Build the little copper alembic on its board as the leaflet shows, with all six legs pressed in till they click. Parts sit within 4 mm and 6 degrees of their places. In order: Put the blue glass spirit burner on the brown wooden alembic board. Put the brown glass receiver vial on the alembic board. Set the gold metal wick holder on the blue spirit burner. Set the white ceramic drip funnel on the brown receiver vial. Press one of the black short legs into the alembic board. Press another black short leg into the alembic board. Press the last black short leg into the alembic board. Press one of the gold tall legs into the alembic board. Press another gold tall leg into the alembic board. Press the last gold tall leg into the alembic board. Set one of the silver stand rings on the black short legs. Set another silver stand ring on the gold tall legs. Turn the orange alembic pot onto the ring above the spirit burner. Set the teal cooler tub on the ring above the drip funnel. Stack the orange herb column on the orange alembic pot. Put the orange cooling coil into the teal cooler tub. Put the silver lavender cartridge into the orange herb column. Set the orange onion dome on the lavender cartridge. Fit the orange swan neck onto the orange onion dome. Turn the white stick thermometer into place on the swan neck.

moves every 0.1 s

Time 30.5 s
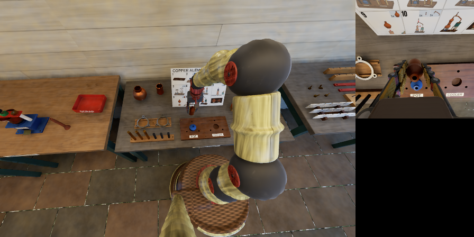C562 R531691365498600500600502506041e541543296

R554503473
R554502474
R555502474
R555502474
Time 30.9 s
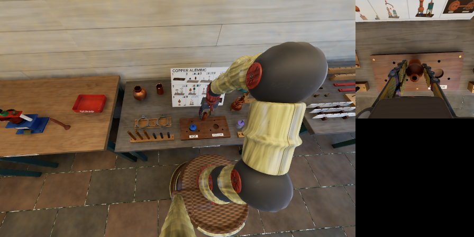C562 R552693355498600500600502506041e550541290

R554503474
R548505477
R539508482
R524512488
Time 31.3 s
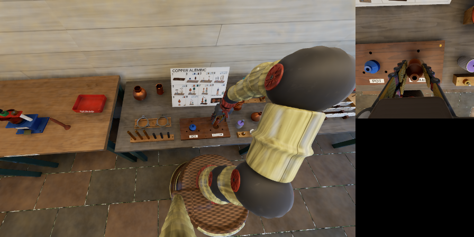C562 R569695346498600500600502506041e557541286

R511513495
R503509499
R500502500500500499500
hold
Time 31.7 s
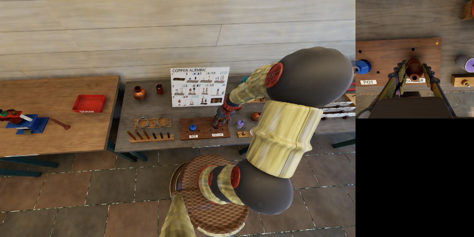C562 R574700344499600500600501506041e559543289

hold
hold
hold
hold
R499499499
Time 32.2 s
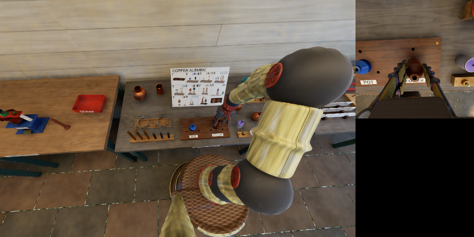C562 R574699344500600500600500506041e559543289

hold
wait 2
R500499499
R499501498
R498503497
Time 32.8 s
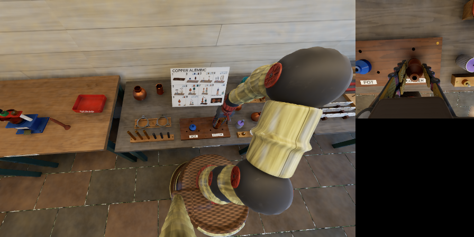C562 R573700344500600500600500506041e558543289

R498503497
R498503498
R499502499
R500502500
